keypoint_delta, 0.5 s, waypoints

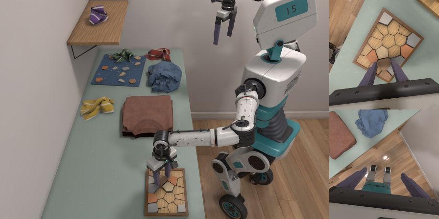R 327 686 1366, 0 100 0, 68 0 74, 128. L -9 1017 670, 0 100 0, -73 0 -68, 51. Base. Camera 1060, 0 67 74, 100 0 0

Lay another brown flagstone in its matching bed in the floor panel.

R500500500500500500500500500 L500508502507500506493500492 B500500500
